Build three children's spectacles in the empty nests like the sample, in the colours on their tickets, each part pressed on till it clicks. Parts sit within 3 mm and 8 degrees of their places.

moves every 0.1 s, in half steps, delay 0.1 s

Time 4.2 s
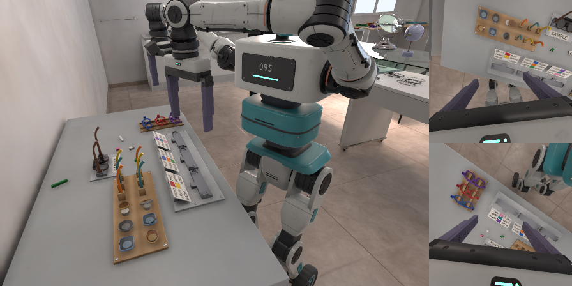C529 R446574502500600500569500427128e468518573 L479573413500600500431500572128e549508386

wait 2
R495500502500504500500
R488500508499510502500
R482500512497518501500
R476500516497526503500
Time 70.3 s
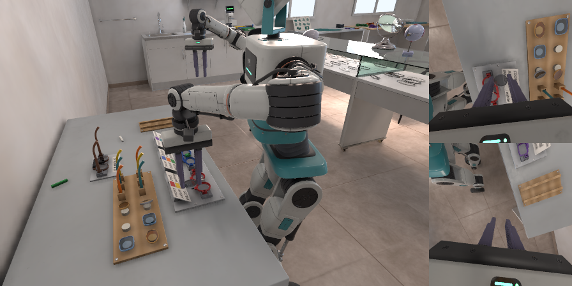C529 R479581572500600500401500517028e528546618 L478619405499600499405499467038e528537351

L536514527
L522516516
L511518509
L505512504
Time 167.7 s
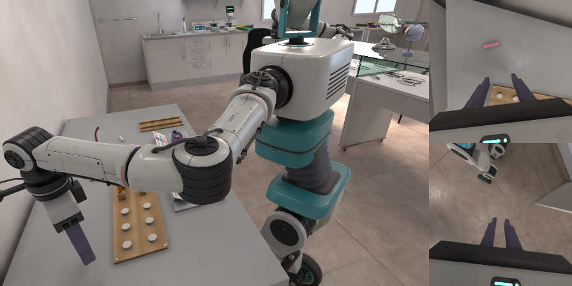C529 R568581562500600500408500540023e638541561 L418620346504600503435500576063e490554331

L443520441495496507500
L455516452496498505500
L465512465
L477506482
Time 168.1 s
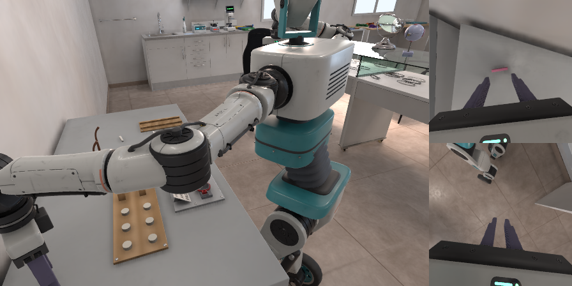C529 R568581562500600500408500540023e638541561 L407625333501600501431500573063e481553336

hold
hold
hold
hold
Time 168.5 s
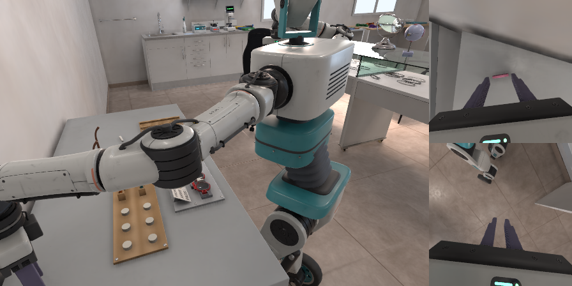C529 R568581562500600500408501540023e638541561 L404626330500600500431500573063e479552337

hold
L499502502
hold
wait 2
L500514500500496500500
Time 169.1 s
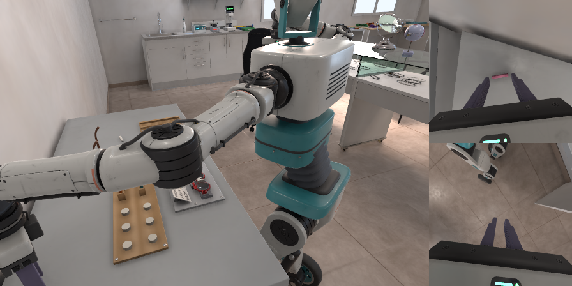C529 R568581562500600500408501540023e638541561 L404626331500600500431500573063e479552337

L501526498500494500500
L501530498
L500526500500498500500
L500514500
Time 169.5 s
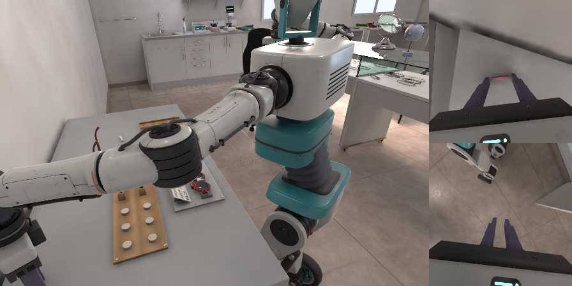C529 R568581562500600500408501540023e638541561 L404631330500600500429500571063e478552338

hold
L500500500
L500500500500500500460
L500500500500500500460
L500500500500500500460
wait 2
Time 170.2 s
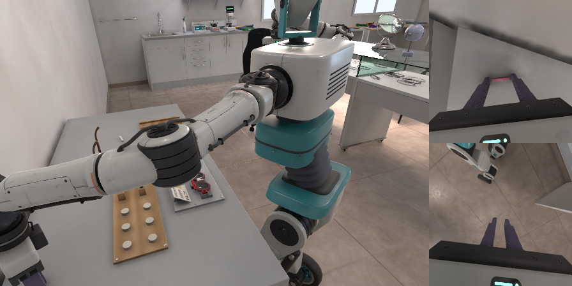C529 R568581562500600500408501540023e638541561 L404632330500600500429500571063e478552338

L500500500500500500460
L500500500500500500490
L500500500500500500490
L500500500500500500490
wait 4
L500486504
L504470515
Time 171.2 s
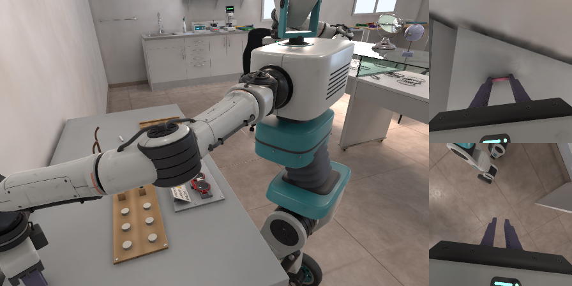C529 R568581562500600500408501540023e638541561 L404632330500600500429500571048e478552338

L511464540e517506490
L518464564e521508487
L524462582500502500500e518502488
L526460592501504498500e514500493
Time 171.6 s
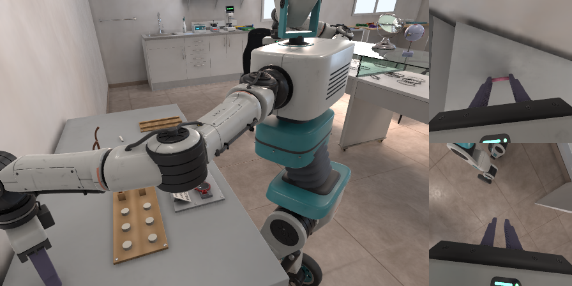C529 R568581562500600500408501540023e638541561 L406625339500600500429500571048e481553336

L528458597501504498500e503504499
L527458599501506498500
L527458599503508499500
L527458599503508499500
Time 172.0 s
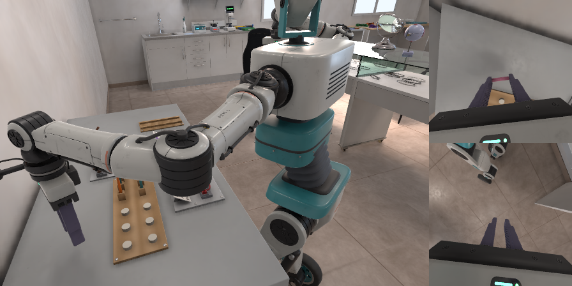C529 R568581562500600500408501540023e638540561 L412616360499600499432500573048e483553335

L525458598501510498500
L525458598501510498500
L527458599501510498500
L527458599501510498500
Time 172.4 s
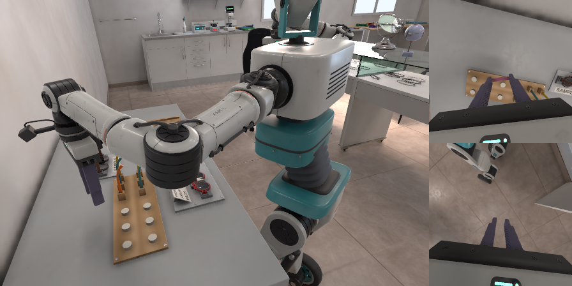C529 R568581562501600500408501540023e638540561 L419605384499600499438500578048e476551339

L527460599503512499500
L527464599503512499500
L526476601500512500500
L528490603500512500500
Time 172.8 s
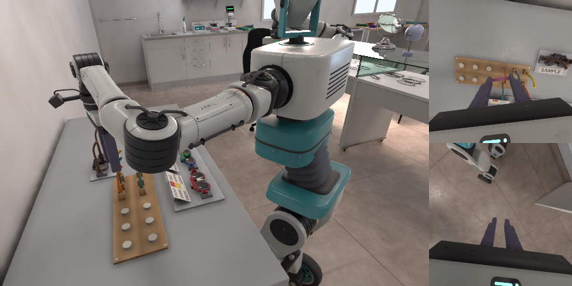C529 R568581562500600500408501540023e638540561 L424597404500600500444500583048e468549346

L529498606501512498500e453482558
L529500606503512499500e453480565
L527500605502512501500e456484566
L529506604502512501500e460482574
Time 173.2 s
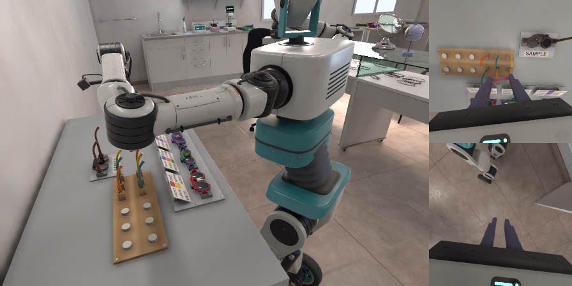C529 R568581562500600500408501540023e638540561 L431596427500600499452501588048e457545359

L528518601500510500500
L526530601503510499500
L527542599503510499500
L526544596502508501500
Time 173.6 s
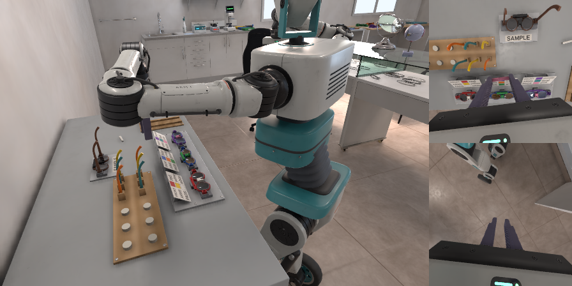C529 R568581562500600500408501540023e638541561 L437599450500600499459501591048e448543377

L526544596502508501500
L524544595502508501500
L524546595502506501500
L525544593502504501500
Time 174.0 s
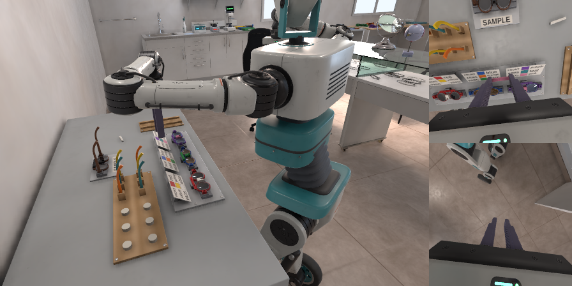C529 R568581562500600500408501540023e638541561 L444611474500600499466501594048e444546402

L525540585e505510585
L520536574
L513530556
L509528534
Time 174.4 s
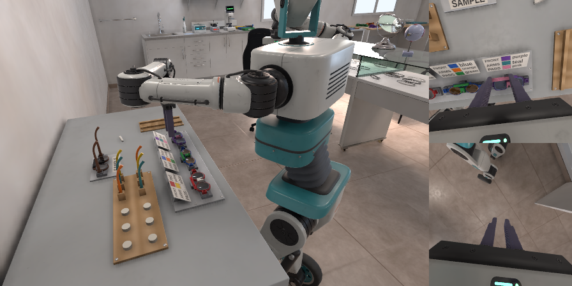C529 R568581562500600500408501540023e638540561 L449619492500600499467501594048e445549419

L504516517
hold
L500500500
hold
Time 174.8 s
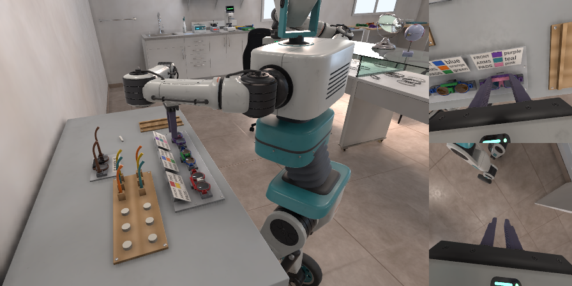C529 R568581562500600500408501540023e638540561 L450622495500600500467500594049e446550421

hold
L498504499
L496510498
L496514498
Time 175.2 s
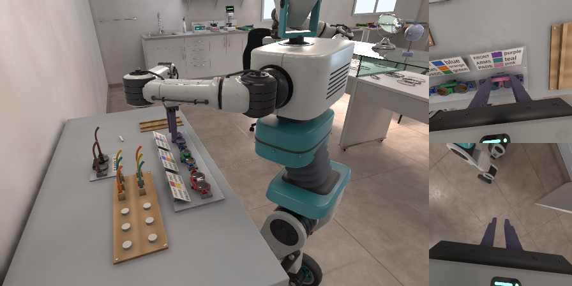C529 R568581562500600500408501540023e638540561 L449623495500600500467500594050e446550421

L500514500
L500512500
L500510500
hold
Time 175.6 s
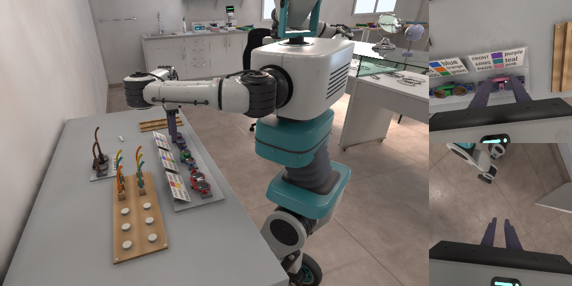C529 R568581562500600500408501540023e638540561 L449626495500600500467500594051e446551421

hold
L500510500
L500516500
L500522500
L498526499
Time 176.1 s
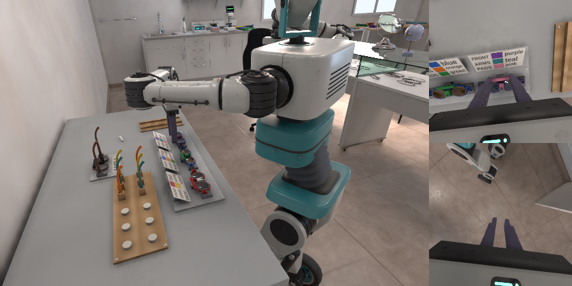C529 R568581562500600500408500540023e638540561 L449626495500600500467500594051e446552421

hold
L498524499
L498510499
L500496500
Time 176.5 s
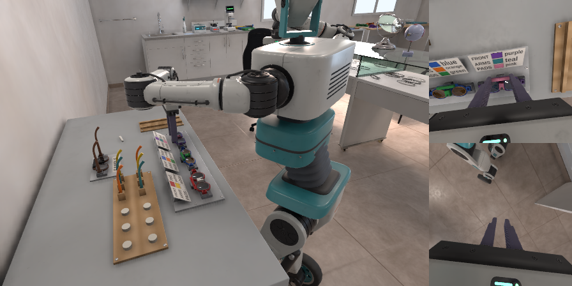C529 R568582562500600500408500540023e638541561 L449626495500600500467500594051e446552421

L500494500
hold
hold
hold
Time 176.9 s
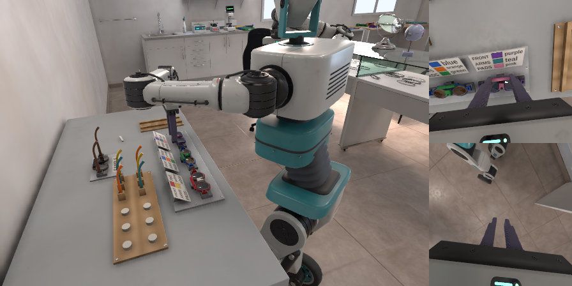C529 R568581562500600500408501540023e638540561 L449626495500600500467500594051e446552421

L500502500
L500504500500500500510
L498504499500500500509
hold
L500502500
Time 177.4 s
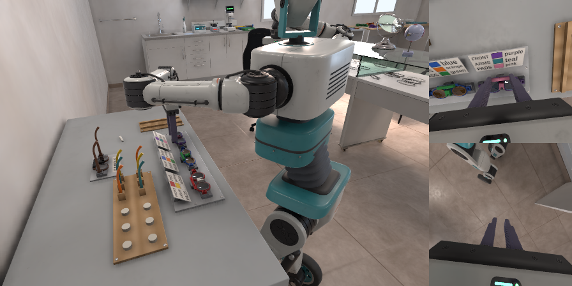C529 R568581562500600500408501540023e638540561 L449626495500600500467500594060e446552421

R500502504500502500540 L500498500
R499516523500508500500 L501480498
R498534545500516500500 L501460492
R496550561500536500500 L501456477
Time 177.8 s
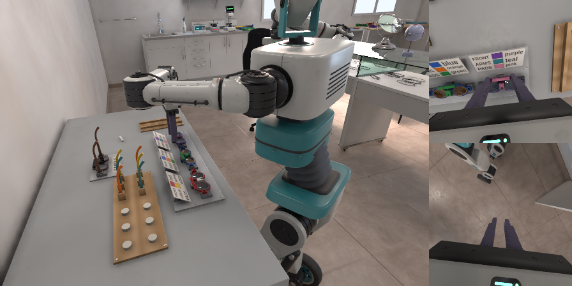C529 R568583564500600500409501543023e638541561 L449625495500600500467500594060e446551420

R494560569500554500500 L499460456
R495564567502564501500 L497456436
R496570566503568499500 L499450421
R496576566503566499500 L502446414
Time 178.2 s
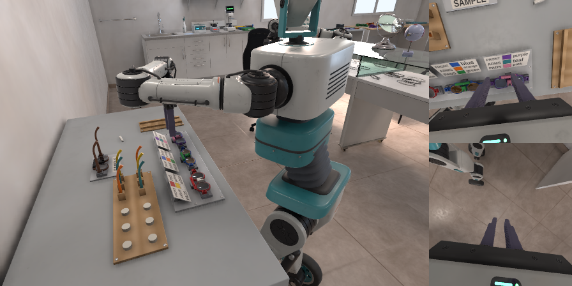C529 R567595579500600499431501572023e638544561 L449615486499600500467500594060e444547411

R495580567504560502500 L500448413
R496572566504546502500 L500448413
R496560559502530501500 L500448413
R497534538502514501500 L499452410e519482419
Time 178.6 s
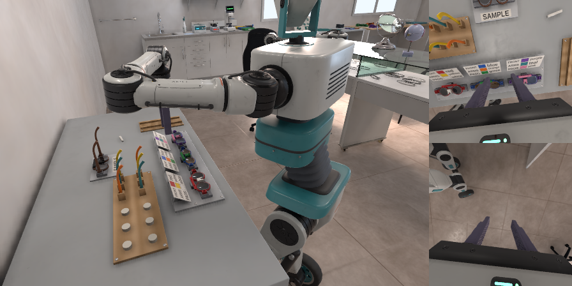C529 R566614595501600499471501596063e633545564 L449601464499600501467499594060e445542387

Re495496502 L500456409
L501456407
L499458406
L499460406
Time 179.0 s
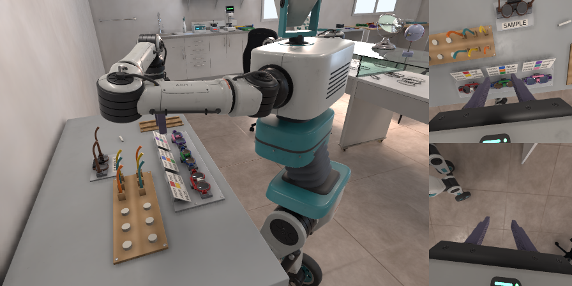C529 R566616598500600500474500597063e633544564 L449592447499600501467499594060e450540373

L500460409
R500500500 L499462415
L498468428
L498480458
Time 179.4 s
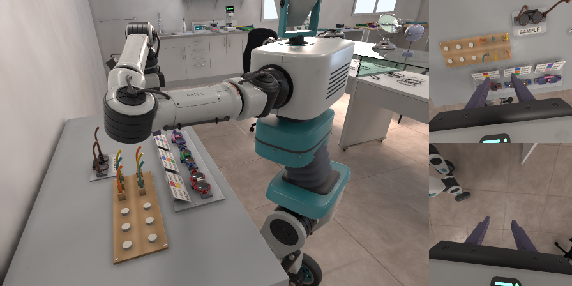C529 R566616598500600500474500597063e633544564 L449584427499600501467499594060e459543357

L499494487
hold
hold
L500500500
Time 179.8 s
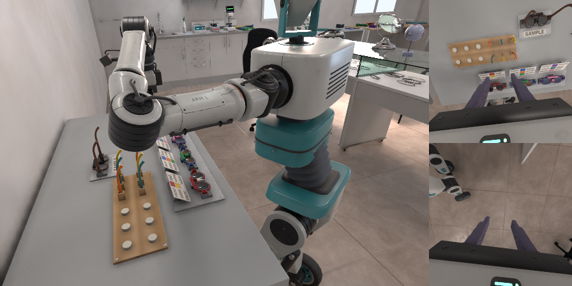C529 R566617598500600500474500597063e633544564 L449581421500600500467500594060e461544353

B500500504
B500500512
B500500521
R498500499 B500500529
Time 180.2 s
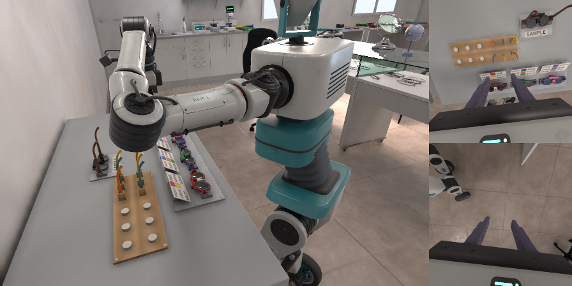C529 R564617598500600500473500596063e631544565 L449581419500600500465500594060e462544352

L501500498 B500500537
R498500499 B500500544
B500500551
B500500557
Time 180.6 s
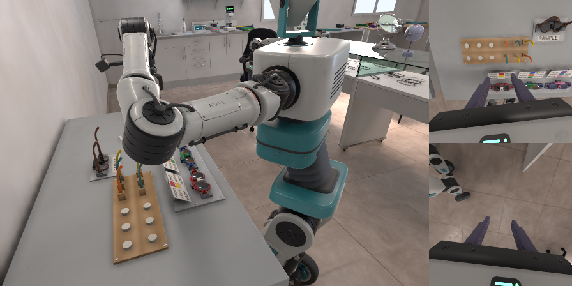C529 R546617596500600500462500593063e616544571 L452581406500600500455500589060e473544340

R498500499 L501500498500498500500 B500500563
B500500568
B500500572
B500500575
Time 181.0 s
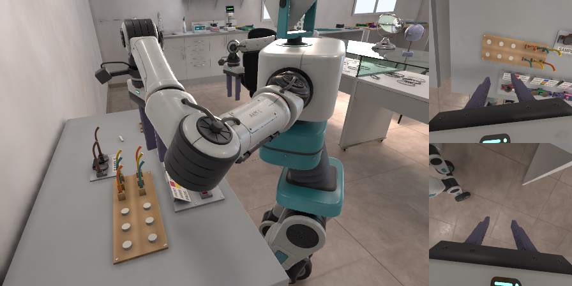C529 R516617589500600500445500584063e590544578 L461581384500600500438500579060e494544323

B500500578
B500500579
B500500580
B500500580
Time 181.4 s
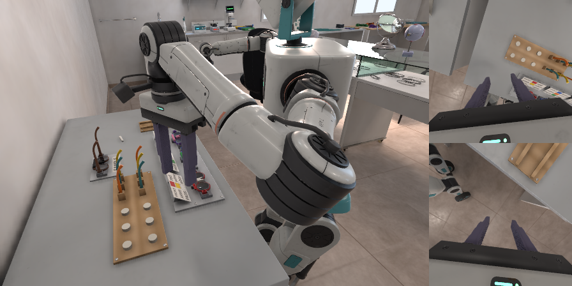C529 R478617569500600500425500566063e548544577 L480581357500600500419500559060e533544306

B500500578
B500500576
B500500573
B500500570
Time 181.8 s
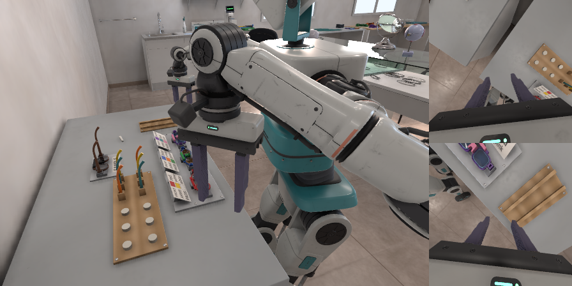C529 R453617546500600500412500548063e523544571 L500581340500600500409500541060e558544302

B500500565
B500500560
B500500554
R499500502 B500500547
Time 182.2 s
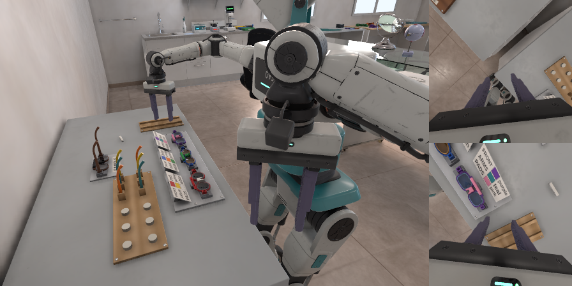C529 R432617517500600500404500527063e493544556 L525581327500600500402500519060e592544303

B500500539
L498500499 B500500532
B500500524
B500500516
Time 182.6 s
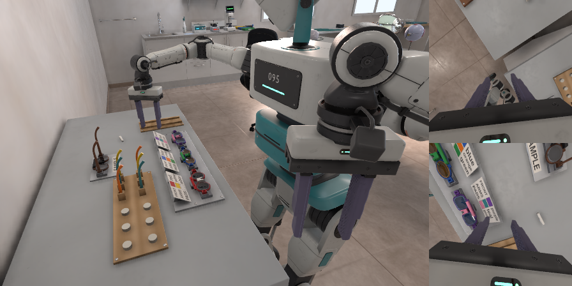C529 R424617502500600500401500517063e483544549 L537581322500600500400500508060e604544305

R501500503 L497500501 B500500508
hold
L499500502
hold
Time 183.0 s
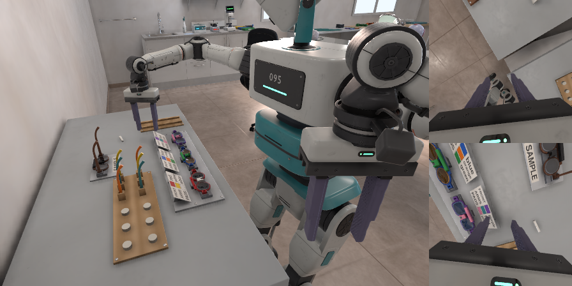C529 R423617498500600500401500514063e480544546 L540581321500600500400500505060e607544306

hold
R473502506500510500500
R444504513500524500500
R432508517500544500500
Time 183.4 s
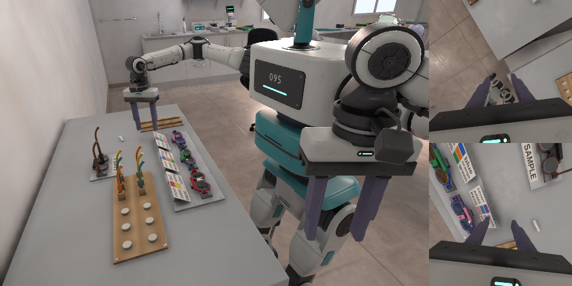C529 R420617499500600500401500517063e479544545 L540581322500600500400500505060e607544306

R430510516500560500500
R432514517502566501500
R435520515501566503500
R435526515499564502500
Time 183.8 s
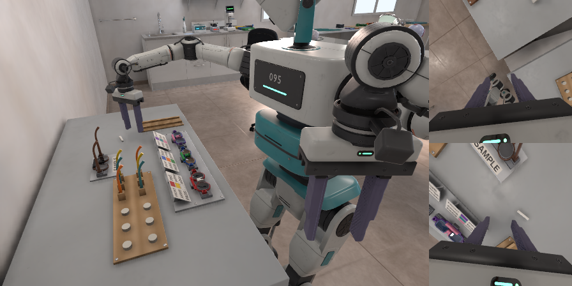C529 R405619502501600500417501555063e471543537 L540581322500600500400500505060e607544306

R435526515499556502500
R442522512501536503500
R454516511502518501500
R473508506
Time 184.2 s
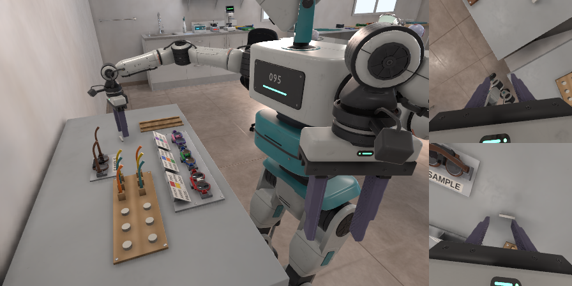C529 R390625506501600500446501584063e461546522 L540581322500600500400500505060e607544306

R492502503501502503500
R499500502
hold
R499502502
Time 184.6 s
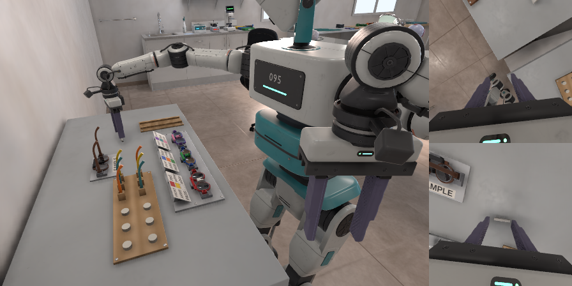C529 R388625506500600500448500586063e461546522 L540581322500600500400500505060e607544306

R499508506
R500516511500502500500
R499524508
R499526502
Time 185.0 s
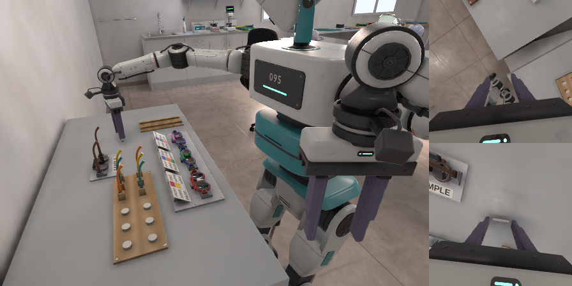C529 R388627508500600500449500586063e461547522 L540581322500600500400500505060e607544306

R501520498
R501512498
R500506500
hold
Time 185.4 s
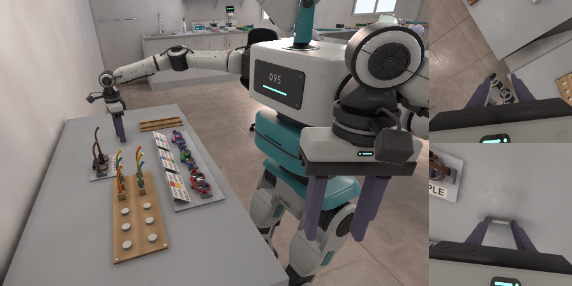C529 R388632508500600500449500586063e461549521 L540581322500600500400500505060e607544306

hold
R500500500500500500460
R500500500500500500460
R500500500500500500460
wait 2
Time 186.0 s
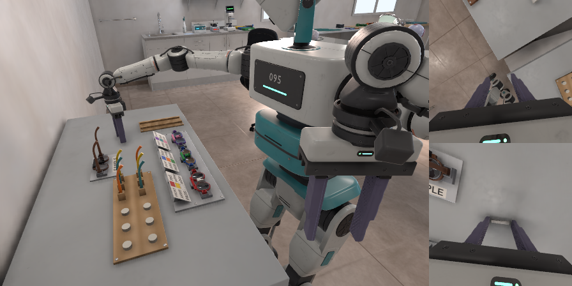C529 R388632508500600500449500586051e461549521 L540581322500600500400500505060e607544306

R500500500500500500490
R500500500500500500490
R500500500500500500490
R500500500500500500490
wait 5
R503486497
R510474491e506476511
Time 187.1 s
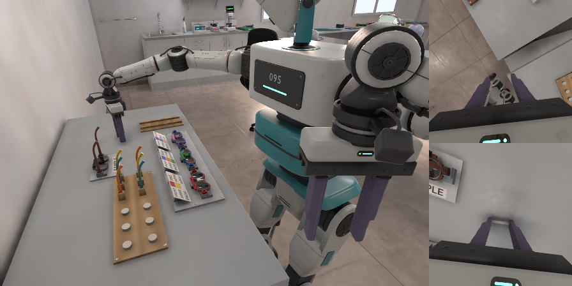C529 R388632508500600500449500586049e461549521 L540581322500600500400500505060e607544306

R526472474e512470523
R542474457e518478534
R558478442e520480535
R568480429499502497500e519482528
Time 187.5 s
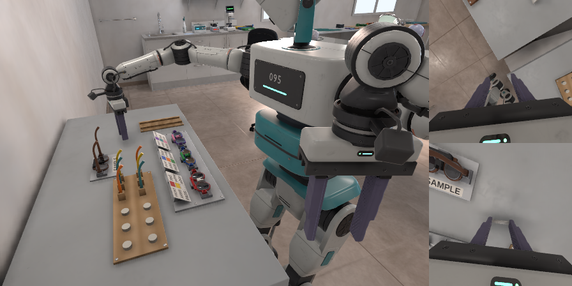C529 R395625501499600500449499586049e464544526 L540581322500600500400500505060e607544306

R574484423499504497500
R576486424499506497500
R576486424499506497500
R574486423501506498500
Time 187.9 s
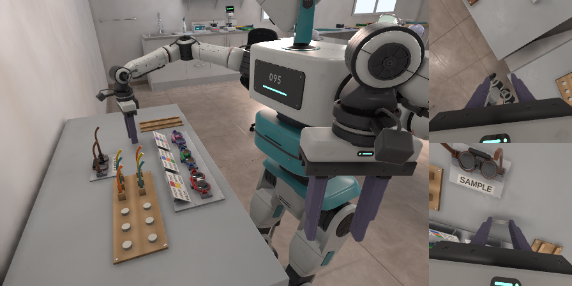C529 R411622484500600500452500588049e467541532 L540581322500600500400500505060e607544306

R575486421500506500500
R577486422498506499500e492484483
R576484424499506497500
R574486423499508497500
